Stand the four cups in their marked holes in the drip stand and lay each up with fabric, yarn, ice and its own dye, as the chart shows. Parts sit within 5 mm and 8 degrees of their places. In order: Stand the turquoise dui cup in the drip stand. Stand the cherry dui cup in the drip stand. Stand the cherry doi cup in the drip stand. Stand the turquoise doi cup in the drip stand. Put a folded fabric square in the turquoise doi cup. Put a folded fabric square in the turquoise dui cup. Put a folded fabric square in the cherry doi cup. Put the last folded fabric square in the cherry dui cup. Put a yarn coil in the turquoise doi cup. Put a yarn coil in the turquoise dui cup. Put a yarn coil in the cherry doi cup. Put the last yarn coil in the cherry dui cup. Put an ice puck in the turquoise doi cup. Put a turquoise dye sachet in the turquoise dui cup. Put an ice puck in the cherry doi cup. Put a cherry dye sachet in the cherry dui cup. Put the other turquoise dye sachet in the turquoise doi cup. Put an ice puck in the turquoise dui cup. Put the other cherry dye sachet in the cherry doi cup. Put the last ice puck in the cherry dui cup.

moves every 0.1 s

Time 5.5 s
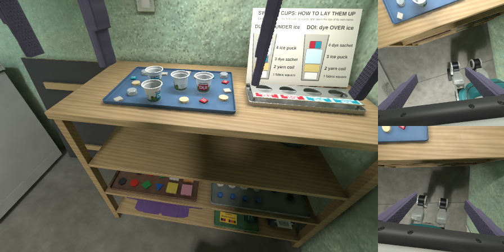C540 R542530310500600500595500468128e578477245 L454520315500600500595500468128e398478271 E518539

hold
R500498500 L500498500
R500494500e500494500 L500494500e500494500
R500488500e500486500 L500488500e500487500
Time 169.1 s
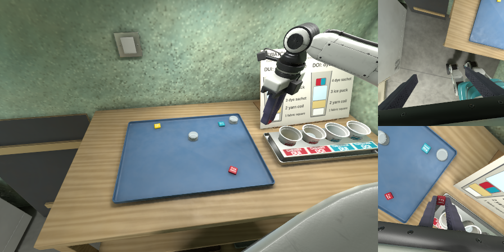C543 R569598362500600501585499553023e613539302 L405518257500600500588500547128e399476186 E472543

R530496486499527500500
R530498486499525500500
R528501487500520500500
R524504489500515500500
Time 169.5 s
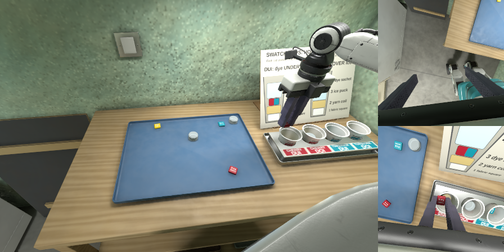C543 R582597356500600500598500518023e620535292 L405518257500600500588500547128e399476186 E472543

R517507492499509500500
R509508496
R503506499
hold
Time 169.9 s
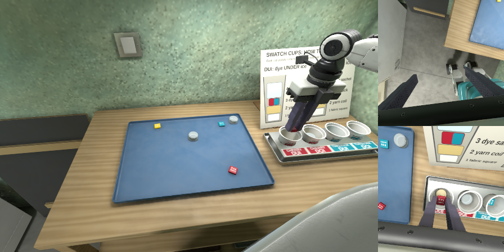C543 R586600354500600499599500510023e622534289 L405518257500600500588500547128e399476186 E472543

hold
hold
R500504500
R500507499
R501508498
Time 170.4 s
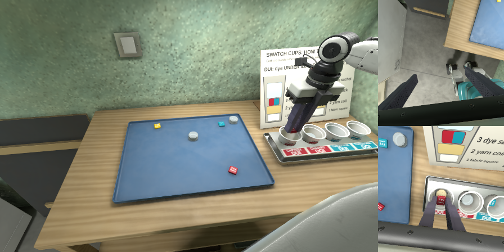C543 R586601354500600499599500510023e622534289 L405518257500600500588500547128e399476186 E472543

R501507499501500500507
hold
R500501500
hold
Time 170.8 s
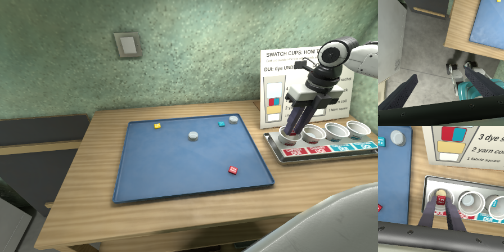C543 R587603354500600500599500510030e623534288 L405518257500600500588500547128e399476186 E472543

hold
hold
R497496502
R493492504
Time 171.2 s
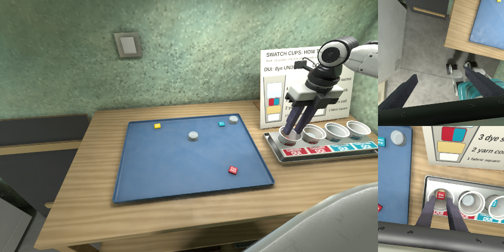C543 R586603354500600500599500510030e623534288 L405518257500600500588500547128e399476186 E472543

R483490509
R473491514500500500506
R463494519
R456497523e474510538
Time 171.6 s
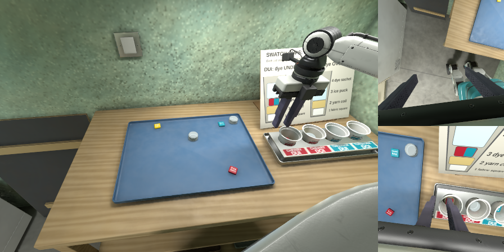C543 R575599360500600500599500510030e617538298 L405518257500600500588500547128e399476186 E472543

R452500525500499500500
R452501525
R452505524
R452506525501499500500
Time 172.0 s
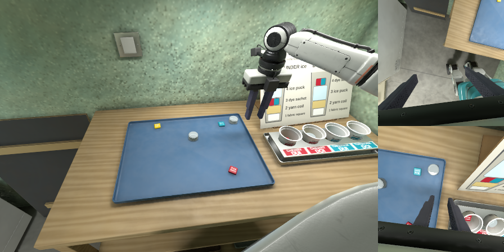C543 R554600371500600499599500511036e602542314 L405518257500600500588500547128e399476186 E472543

R454509524
R457512522
R464514519
R473514515
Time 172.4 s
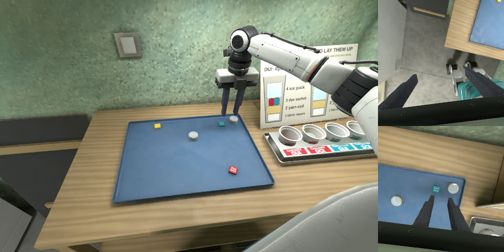C543 R536604380500600499599500512036e584545324 L405518257500600500588500547128e399476186 E472543

R484513509
R493511504
R498506502
R499502501
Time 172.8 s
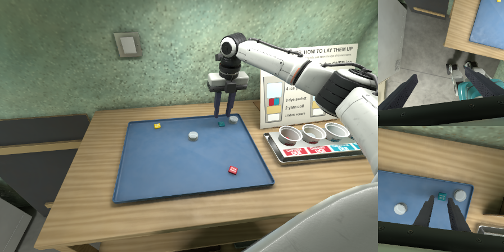C543 R531609383500600500599500512036e579547325 L405518257500600500588500547128e399476186 E472543

hold
hold
R502505499
R502511498
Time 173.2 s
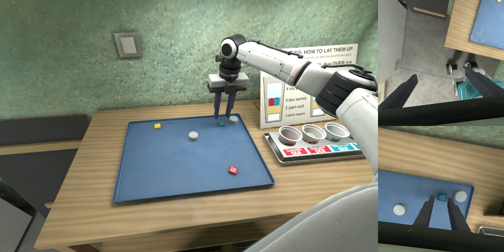C543 R532610383500600500599500512036e580547325 L405518257500600500588500547128e399476186 E472543

R502518498500501500500
R502523498
R502519499e501505499
R501512500e500501500
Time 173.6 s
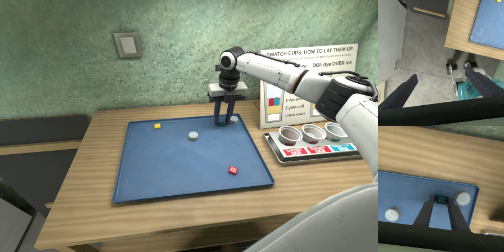C543 R532619382500600500599500511036e581550324 L405518257500600500588500547128e399476186 E472543

R500505500
hold
R500500500
R500500500500500500484
hold
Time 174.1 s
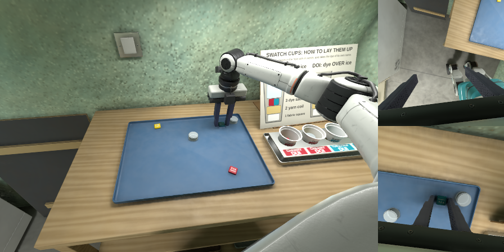C543 R532620382500600500599500511036e581550324 L405518257500600500588500547128e399476186 E472543

hold
hold
hold
hold
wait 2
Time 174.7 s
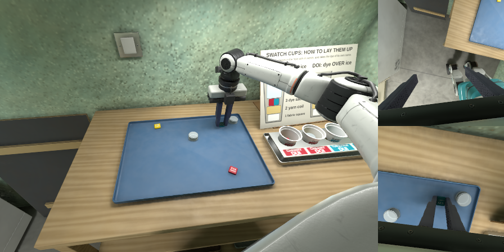C543 R532620382500600500599500511023e581550324 L405518257500600500588500547128e399476186 E472543

R500494500
R500487500
R502478499
R505471497
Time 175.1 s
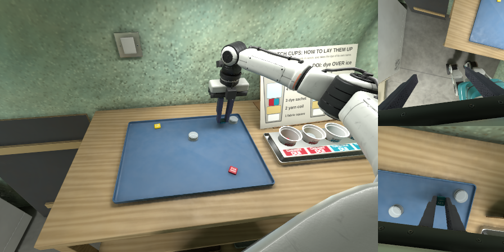C543 R533613381500600500599500511023e581549324 L405518257500600500588500547128e399476186 E472543

R516467489
R528466481
R541473476
R549481474
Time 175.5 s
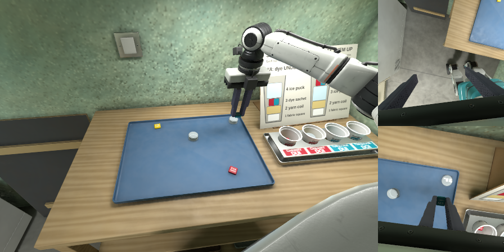C543 R547600373500600501599500511023e594544319 L405518257500600500588500547128e399476186 E472543

R555488476
R558492480
R560495484
R561496488
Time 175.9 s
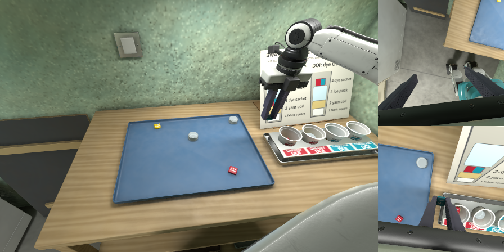C543 R568596366500600501599500511023e612540304 L405518257500600500588500547128e399476186 E472543

R561497492
R562498496499501500500
R562499498
R562499499
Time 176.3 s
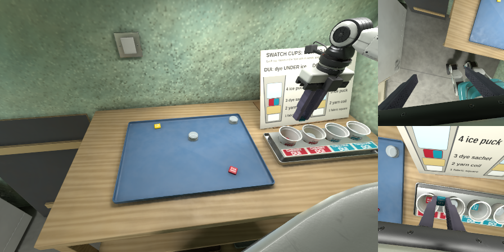C543 R599595363499600500599501511023e620536293 L405518257500600500588500547128e399476186 E472543

R561500500500500499500
R562501501
R562502501
R561502500
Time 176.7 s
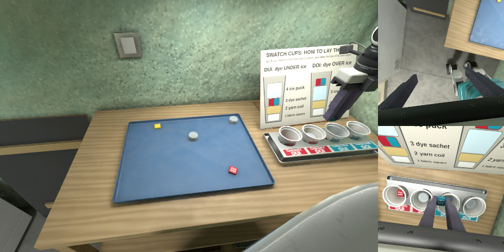C543 R626596363499600500599501511023e622534288 L405518257500600500588500547128e399476186 E472543

R556503498
R550505497
R541506498
R531506498
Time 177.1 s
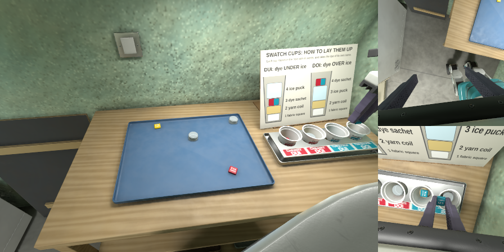C543 R646598362499600500599501510023e621535291 L405518257500600500588500547128e399476186 E472543

R520507498
R512507499
R505504500
hold
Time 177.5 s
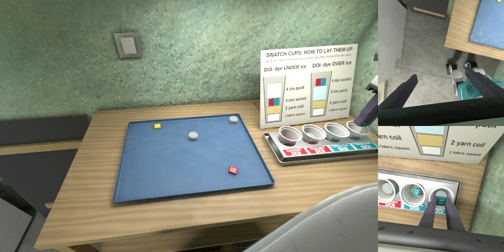C543 R650600361500600500599500511023e620536292 L405518257500600500588500547128e399476186 E472543

hold
hold
R501504500
R501508500
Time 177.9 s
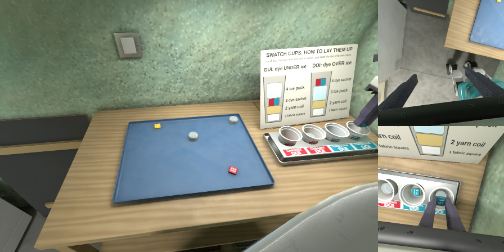C543 R651601361500600500599500510023e620536292 L405518257500600500588500547128e399476186 E472543

R501509500
R500507500500500500508
R500504500
hold
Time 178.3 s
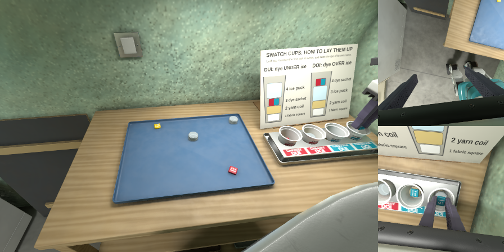C543 R651604361500600500599500510023e620536292 L405518257500600500588500547128e399476186 E472543

hold
hold
hold
hold
hold
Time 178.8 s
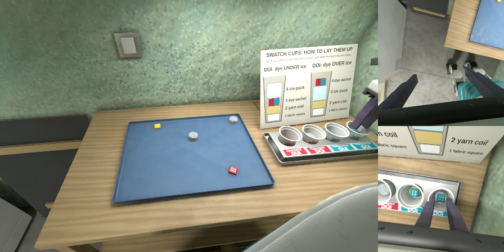C543 R651604361500600500599500510031e620536292 L405518257500600500588500547128e399476186 E472543

R500494500
R498487500
R490481500
R480478500500500500516
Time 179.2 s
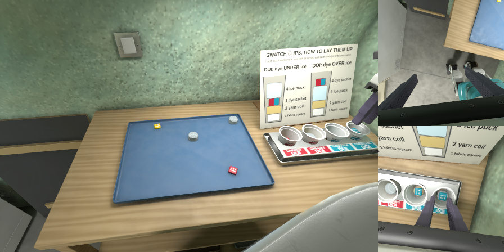C543 R648597361500600500599500510031e621535291 L405518257500600500588500547128e399476186 E472543

R464482501
R450489501500501500500
R441497500
R437501500499501501500
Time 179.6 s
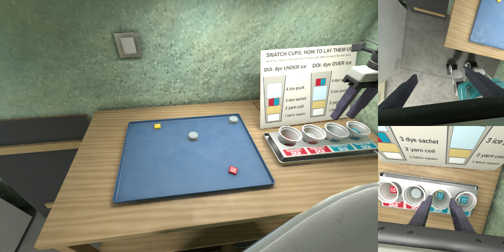C543 R626593362501600501600499510047e623533287 L405518257500600500588500547128e399476186 E472543

R436503501499502501500
R435504501
R435505501500501501500
R435505501500502501500
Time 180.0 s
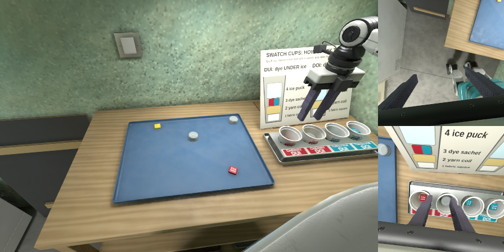C543 R598595362501600501600499507047e622534290 L405518257500600500588500547128e399476186 E472543

R436506501
R436507501499501501500
R436507501499502501500
R436506501e477510529
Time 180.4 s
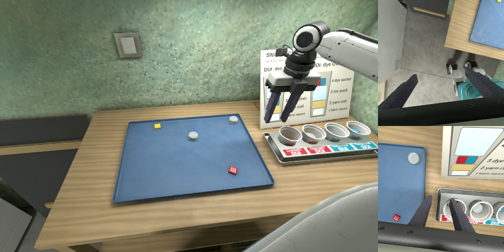C543 R570598363501600500600499504047e614540301 L405518257500600500588500547128e399476186 E472543

R437506501500501501500e474509528
R437506501501501501500e469513529
R437508501500502501500e466513528
R437509501e461511528
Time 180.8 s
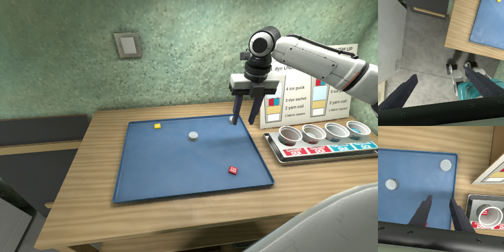C543 R542601363500600500600500502047e601545314 L405518257500600500588500547128e399476186 E472543

R437508501500501500500e457512526
R438508501501501500500e455511523
R442508501501501501500
R447509501
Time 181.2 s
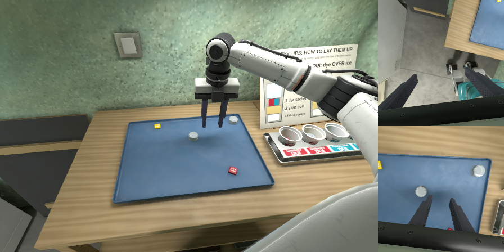C543 R516605364501600500600499500047e581549324 L405518257500600500588500547128e399476186 E472543

R456508501500501501500
R466507501
R477506500
R486505500
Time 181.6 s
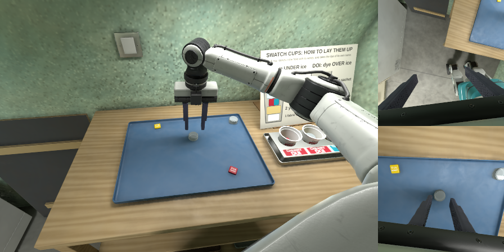C543 R503607364500600499600500500047e568552328 L405518257500600500588500547128e399476186 E472543

R494503500
R498502500
hold
hold
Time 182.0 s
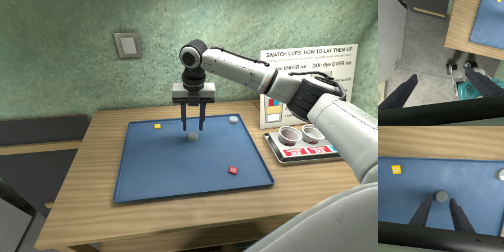C543 R502608364500600500600500500047e567552328 L405518257500600500588500547128e399476186 E472543

R501505500
R502511499
R502518499
R501522500
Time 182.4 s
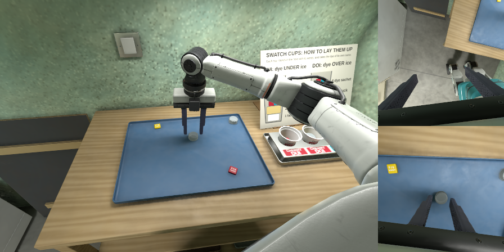C543 R502613364500600500600500500047e567554327 L405518257500600500588500547128e399476186 E472543

R501519500
R500512500
R500505500
hold
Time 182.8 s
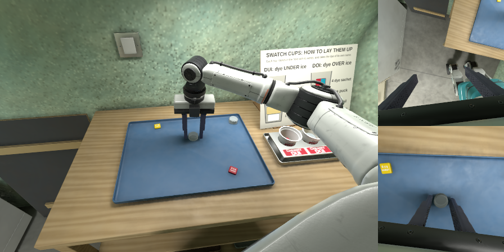C543 R503618364500600500600500500047e568557327 L405518257500600500588500547128e399476186 E472543

hold
R500500500500500500486
hold
hold
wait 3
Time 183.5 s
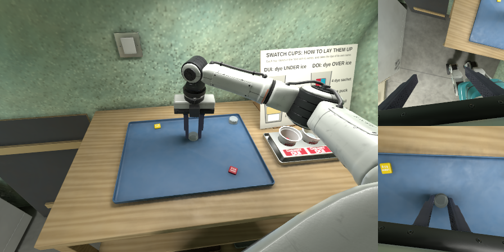C543 R503619364500600500600500500036e568557327 L405518257500600500588500547128e399476186 E472543

R500500500500500500496
hold
hold
R501495500
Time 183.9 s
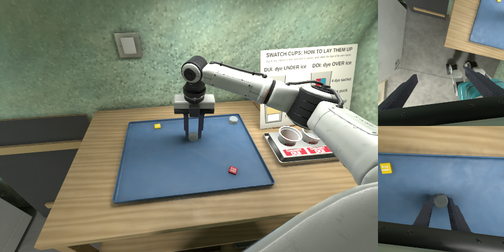C543 R503619364500600500600500500036e568557327 L405518257500600500588500547128e399476186 E472543

R504489500
R511482500
R520477500e518487499
R533476501
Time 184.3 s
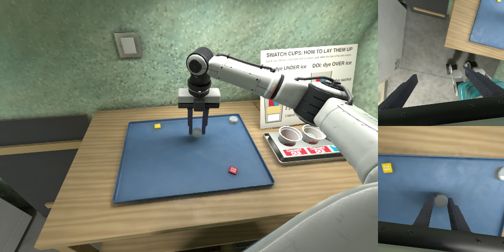C543 R506613364500600500600500500036e572553326 L405518257500600500588500547128e399476186 E472543

R545477502
R554480504
R557483505
R559486506
